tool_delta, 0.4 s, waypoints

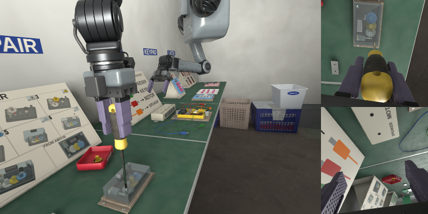R -35 159 993, -33 79 -52, 85 0 -53, 94. L -102 130 339, 0 100 0, 88 0 -48, 36. Base. Camera 320, -2 25 97, 100 7 0

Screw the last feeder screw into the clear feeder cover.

R500500500 L501500505500499584464 B500500500
